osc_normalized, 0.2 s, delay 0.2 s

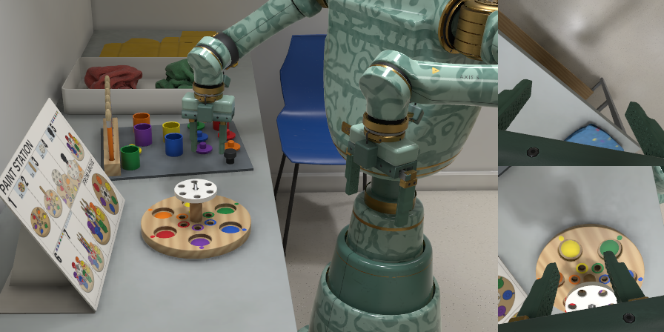R 417 -173 154, 3 1 -100, -76 65 -1, 52. L 410 370 272, 1 0 -100, 0 100 0, 110. Base. Camera 1136 1109 843, -49 -75 -45, -84 54 1

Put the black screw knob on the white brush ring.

[-0.192, -0.201, -0.036, 0.001, 0.002, 0.148, 0.05, 0.000, 0.000, 0.000, 0.000, 0.000, 0.000, -1.00, 0.000, 0.000, 0.000]
